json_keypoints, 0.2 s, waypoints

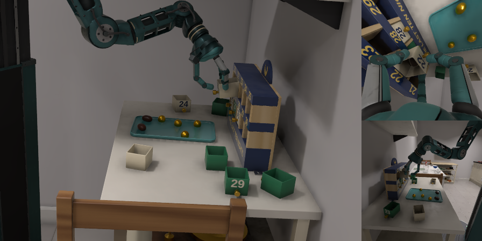R 446 364 172, 32 21 -92, -85 48 -19, 48, tips 0 -38 152, 17 10 147, -33 19 152. Base. Camera 1025 -971 583, -43 83 -35, 87 48 7
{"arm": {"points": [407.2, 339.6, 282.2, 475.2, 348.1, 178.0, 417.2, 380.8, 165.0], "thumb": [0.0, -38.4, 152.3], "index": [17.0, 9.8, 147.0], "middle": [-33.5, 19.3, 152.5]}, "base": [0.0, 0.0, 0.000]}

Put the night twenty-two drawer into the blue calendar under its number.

{"arm": {"points": [427.5, 352.2, 292.2, 481.4, 359.8, 182.0, 435.2, 385.1, 174.1], "thumb": [0.0, -24.3, 148.8], "index": [17.7, 10.0, 146.3], "middle": [-14.4, 11.3, 146.5]}, "base": [-0.1, 0.0, 0.000]}
